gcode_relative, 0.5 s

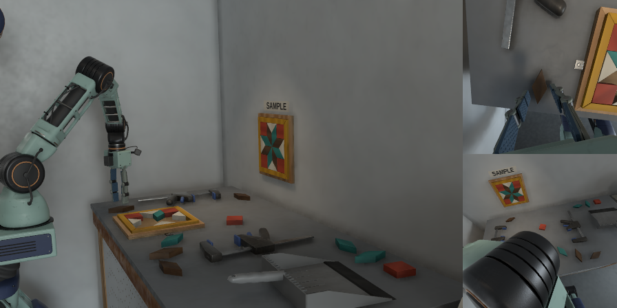R 372 366 57, 0 1 -100, 38 -92 -1, 51. Base. Camera 12 -1453 472, 41 90 -14, 91 -42 -3

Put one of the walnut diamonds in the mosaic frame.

G91 G1 X0.0 Y1.6 Z-0.9
